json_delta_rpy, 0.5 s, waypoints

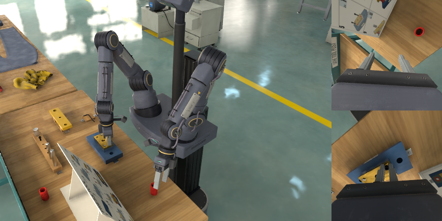R 363 -88 70, 0 0 -100, 50 87 0, 11. L 398 364 181, 38 18 -91, -84 -33 -42, 70. Base. Camera 911 948 1087, -55 -60 -58, -75 66 2

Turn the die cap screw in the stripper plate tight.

{"right": {"position": {"x": 1.2, "y": -0.2, "z": -0.6}, "rotation": {"roll": -0.2, "pitch": -0.2, "yaw": -60.1}, "grip": 0.00}, "left": {"position": {"x": 0.1, "y": 0.0, "z": 0.0}}, "base": {"forward": 0.0, "left": -0.1, "turn_left": 0.0}}
